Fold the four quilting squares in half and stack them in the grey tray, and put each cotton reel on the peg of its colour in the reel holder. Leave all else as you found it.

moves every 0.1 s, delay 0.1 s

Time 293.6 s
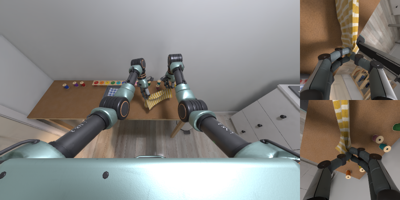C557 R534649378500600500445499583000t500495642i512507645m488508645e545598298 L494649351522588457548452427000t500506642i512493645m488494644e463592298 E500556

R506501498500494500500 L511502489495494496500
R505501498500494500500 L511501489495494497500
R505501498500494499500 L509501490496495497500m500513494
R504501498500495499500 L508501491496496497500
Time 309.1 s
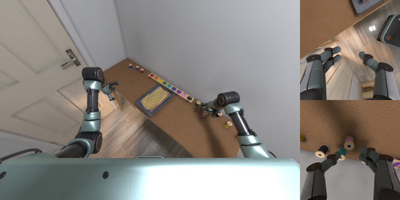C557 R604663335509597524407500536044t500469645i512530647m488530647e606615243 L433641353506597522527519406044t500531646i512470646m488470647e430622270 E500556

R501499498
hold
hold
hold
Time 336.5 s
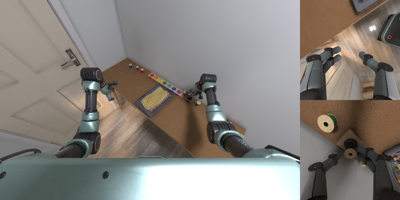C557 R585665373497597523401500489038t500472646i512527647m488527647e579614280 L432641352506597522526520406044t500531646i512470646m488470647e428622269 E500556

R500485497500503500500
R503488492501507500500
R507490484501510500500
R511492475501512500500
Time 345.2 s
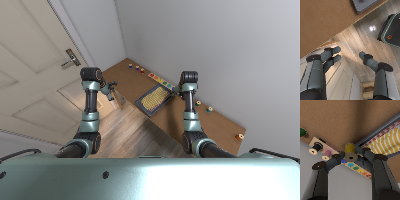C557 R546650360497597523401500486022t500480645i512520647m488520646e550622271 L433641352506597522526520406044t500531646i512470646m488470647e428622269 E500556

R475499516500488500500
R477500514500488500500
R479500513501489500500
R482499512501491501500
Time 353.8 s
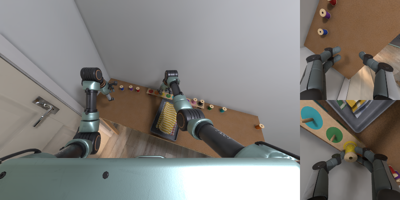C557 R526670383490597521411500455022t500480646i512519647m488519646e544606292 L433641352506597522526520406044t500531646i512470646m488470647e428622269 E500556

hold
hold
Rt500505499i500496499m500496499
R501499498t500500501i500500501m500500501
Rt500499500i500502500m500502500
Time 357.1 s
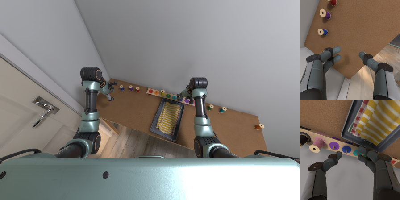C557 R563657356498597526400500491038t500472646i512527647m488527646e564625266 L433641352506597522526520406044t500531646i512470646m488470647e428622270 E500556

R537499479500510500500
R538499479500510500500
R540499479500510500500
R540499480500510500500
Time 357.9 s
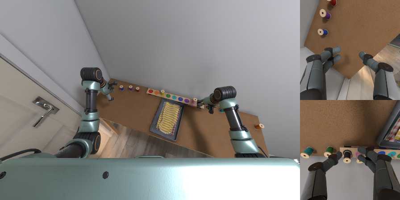C557 R597657340506597525403500523038t500472646i512527647m488527646e600618248 L432641352506597522526520406044t500531646i512470646m488470647e428622270 E500556

R540498483500510500500
R540499483500510500500
R540500483500511500500
R540499483500511500500
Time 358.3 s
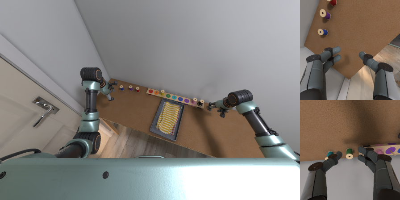C557 R615657333510597524407500538038t500472646i512527647m488527646e618605241 L432641352506597522526520406044t500531646i512470646m488470647e428622270 E500556

R540499484500510500500
R541500484500510500500
R539500484500510500500
R539499484498510499500
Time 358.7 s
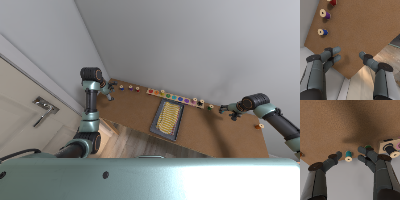C557 R633657326513597522415500552038t500472646i512527647m488527646e631587236 L432641353506597522526520406044t500531646i512470646m488470647e428622270 E500556

R538499485495510499500
R537500486494510499500
R536500486495510499500
R535501486496509499500
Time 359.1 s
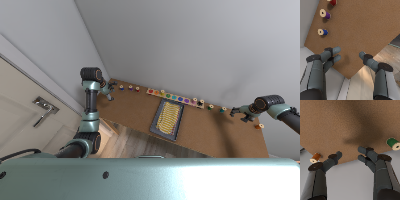C557 R650658320517598513424505564038t500472646i512527647m488527646e635577236 L432641353506597522526520406044t500531646i512470646m488470647e428622270 E500556

R533501486497509500500
R532501487498509500500
R531500488500509500500
R529501488501508500500
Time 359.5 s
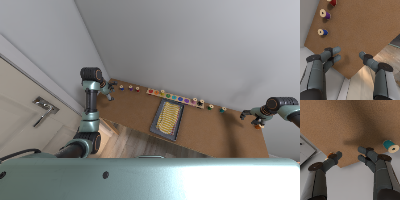C557 R666659315518598507433507574038t500472646i512527647m488527646e634577238 L432641353506597522526520406044t500531646i512470646m488470647e428622270 E500556

R528501488501507500500
R525501490502507500500
R524501490503507499500
R523502492505506498500
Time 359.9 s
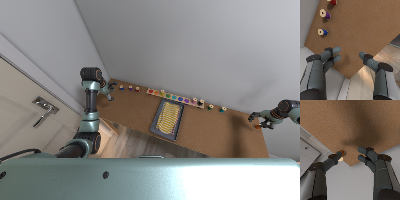C557 R678660311518598507442505581038t500472646i512527647m488527646e634577238 L432641352506597522526520406044t500531646i512470646m488470647e428622270 E500556

R521504494507505497500
R520506496506505497500
R519506499503505498500
R517506501501504499500
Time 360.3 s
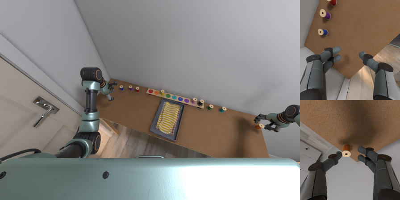C557 R688663309522597513449500586038t500472646i512527647m488527646e634578238 L432641353506597522526520406044t500531646i512470646m488470647e428622270 E500556

R515507501500504500500
R512505500500503500500
R510504500500502499500
R506502499500502499500
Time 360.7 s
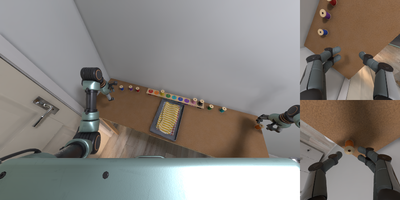C557 R694666310522597512453499588038t500472646i512527647m488527646e630586245 L432641352506597522526520406044t500531646i512470646m488470647e427622270 E500556

R501500499
hold
hold
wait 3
R498497499
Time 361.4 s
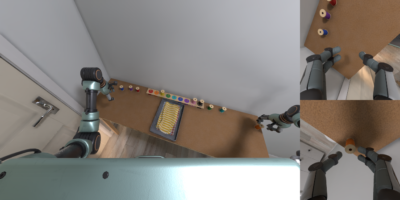C557 R696667310523597512455500589038t500472646i512527647m488527646e629587248 L432641352506597522526520406044t500531646i512470646m488470647e428622270 E500556

hold
hold
hold
R499503499
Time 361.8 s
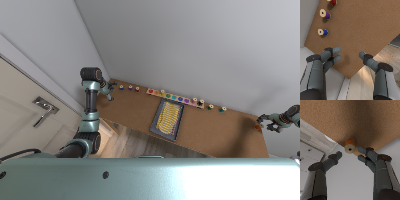C557 R695666310523597512455500589038t500472646i512527647m488527646e629587247 L432641352506597522526520406044t500531646i512470646m488470647e428622270 E500556

R499507499
R498511499
R498512499
R499511499
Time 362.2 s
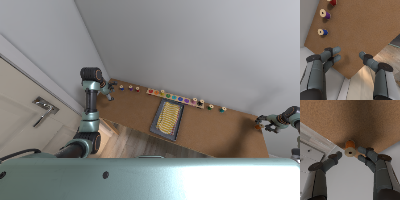C557 R695671310523597512455500589038t500472646i512527647m488527646e628589249 L432641352506597522526520406044t500531646i512470646m488470647e428622270 E500556

R499508499
R499504499
hold
hold
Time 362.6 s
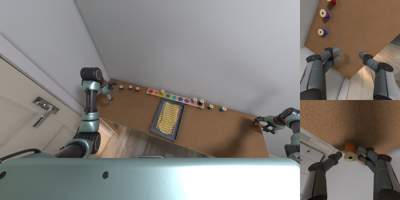C557 R695674310523597512455500589038t500472646i512527647m488527646e626591252 L432641352506597522526520406044t500531646i512470646m488470647e428622270 E500556

hold
Rt500506500i500495500m500496500
hold
Rt500506500i500495500m500496500
Rt500506500i500495500m500496501
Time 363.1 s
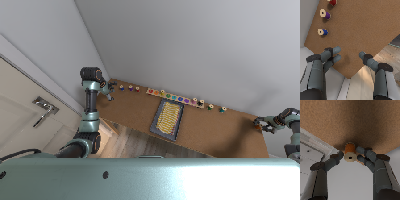C557 R695674310523597512455500589030t500477646i512523647m488524646e626591252 L432641352506597522526520406044t500531646i512470646m488470647e428622270 E500556

Rt500506500i500495500m500496501
Rt500506500i500495500m500495500
Rt500502499i500499499m500498499
Rt500506497i500496498m500496498
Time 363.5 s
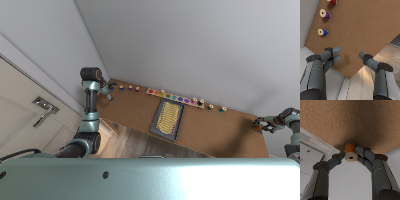C557 R695674310523597512455500589024t500480647i512520647m488521647e626591252 L432641352506597522526520406044t500531646i512470646m488470647e428622270 E500556

Rt500510496i500493498m500493498
Rt500513495i500490497m500491497
R499495499t500512496
R499489499
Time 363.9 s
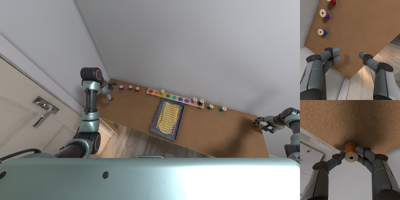C557 R695674310523597512455500589022t500481645i512520647m488521647e626591252 L432641352506597522526520406044t500531646i512470646m488470647e427622270 E500556

R499484499
R499482498
R498481499
R499479499
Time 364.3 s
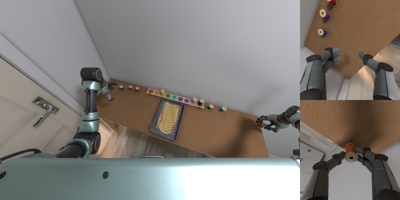C557 R695668310523597512455500589022t500482645i512520647m488520646e628589249 L432641352506597522526520406044t500531646i512470646m488470647e428622270 E500556

R496480498500498501500
R489480497499496501500
R480480497497495502500
R472482498494495504500
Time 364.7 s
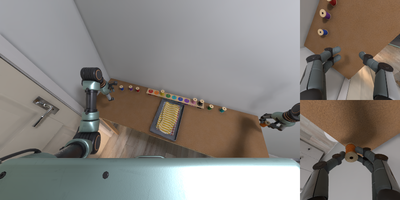C557 R692660310522597512451501587022t500482645i512520647m488520646e632582243 L432641352506597522526520406044t500531646i512470646m488470647e427622270 E500556

R468485501492494505500
R469490505493493504500
R469494508495493503500
R468496509496493501500
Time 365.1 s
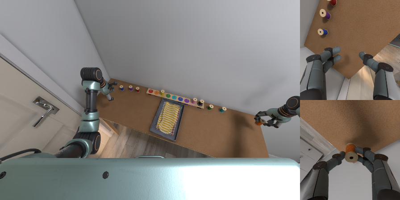C557 R679655311516599503443507582022t500482645i512520647m488520646e635576240 L432641353506597522526520406044t500531646i512470646m488470647e428622270 E500556

R466495509498492500500
R464495509499491500500
R462495510500490500500
R460496512501490499500
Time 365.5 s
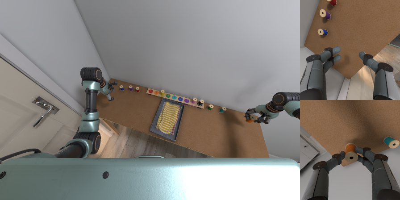C557 R662653316516599503432509572022t500482645i512520647m488520646e635576240 L432641352506597522526520406044t500531646i512470646m488470647e428622270 E500556

R459496513502490499500
R457497513504489500500
R456497513506489501500
R454497512508489502500
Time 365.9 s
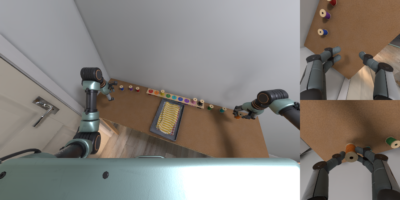C557 R646653322516598509422507562022t500482645i512520647m488520646e634578239 L432641352506597522526520406044t500531646i512470646m488470647e428622270 E500556

R453497513507489502500
R454497514504489501500
R453498515502489501500
R452498515501489501500
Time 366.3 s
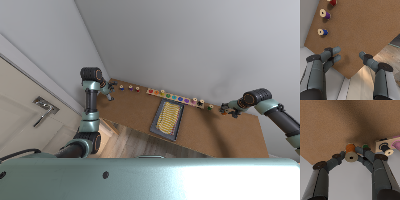C557 R626652328512597519413501549022t500482645i512520647m488520646e631586238 L432641353506597522526520406044t500531646i512470646m488470647e428622270 E500556

R452498516501489500500
R453499515500489500500
R453499515500488500500
R454499515500489500500
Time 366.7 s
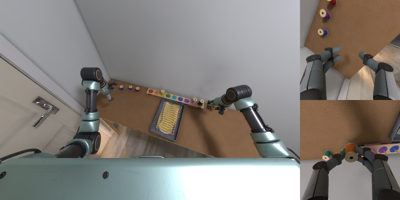C557 R605652335507597521406500533022t500482645i512520647m488520646e615607244 L432641352506597522526520406044t500531646i512470646m488470647e428622270 E500556

R454499516500489500500
R455499516500489500500
R454499518500489500500
R454499519500489499500
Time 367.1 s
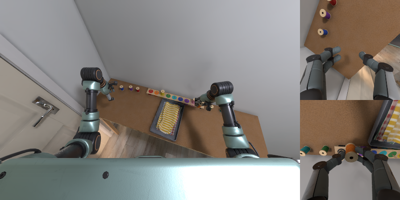C557 R586652342504597522401500517022t500482645i512520647m488520646e594621254 L432641352506597522526520406044t500531646i512470646m488470647e428622270 E500556

R455499519500489499500
R457500519500489500500
R459500519501489500500
R459499520501490500500
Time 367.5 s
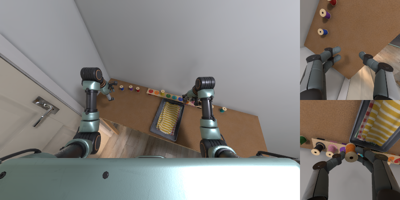C557 R567652351500598522400500500022t500482645i512520647m488520646e571625263 L433641352506597522526520406044t500531646i512470646m488470647e428622269 E500556

R460499521500490500500
R462500521500490500500
R464500519501491500500
R466499519501491500500
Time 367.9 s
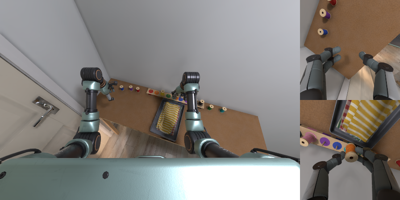C557 R549652360497598522401500485022t500482645i512520647m488520646e554622271 L433641352506597522526520406044t500531646i512470646m488470647e428622269 E500556

R467499519500491501500
R468500519500491501500
R470500518501491500500
R472500518501492500500
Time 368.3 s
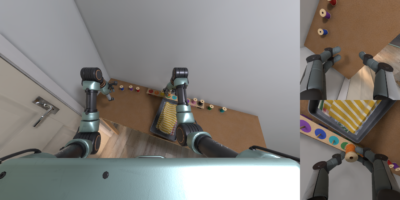C557 R534653369494598521404500471022t500482645i512520647m488520646e544617279 L433641352506597522526520406044t500531646i512470646m488470647e428622269 E500556

R474499517500493500500
R476499516500493500500
R477501517501493501500
R477502520501494501500t500511496i500489496m500492498
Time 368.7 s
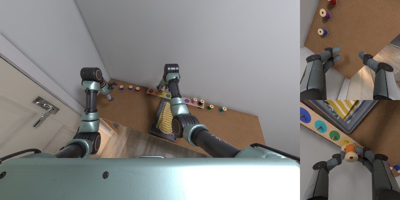C557 R523653377492598520408500461022t500482645i512520647m488520646e538610286 L433641352506597522526520406044t500531646i512470646m488470647e428622269 E500556

R480503521500495500500
R484504519500496500500
R489504513501496500500
R494505507501496501500
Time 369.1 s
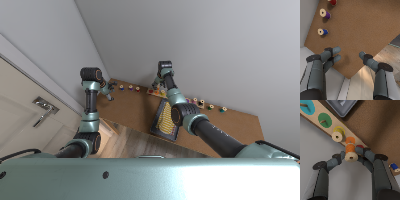C557 R514655386490598519411500454021t500482645i512520646m488520647e537599295 L433641352506597522526520406044t500531646i512470646m488470647e428622269 E500556

R498507502
R500508500
R501507499
hold
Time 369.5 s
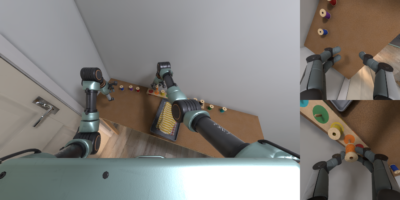C557 R513659387489597520413500452021t500482645i512520646m488520647e537596298 L433641352506597522526520406044t500531646i512470646m488470647e428622269 E500556

R501500498
hold
hold
hold
hold
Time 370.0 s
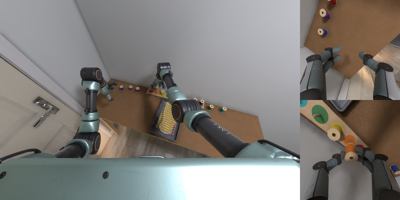C557 R513660387489597520412500452021t500482645i512520646m488520647e537596298 L433641352506597522526520406044t500531646i512470646m488470647e428622269 E500556

hold
R502499498
hold
hold
R501499499
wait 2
R501499499
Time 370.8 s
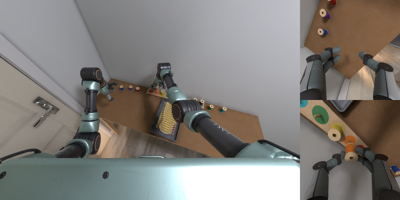C557 R513660387489597520412500452021t500482645i512520646m488520647e538596298 L433641352506597522526520406044t500531646i512470646m488470647e428622269 E500556

R502500499
R502502498
R502503498
R501503498
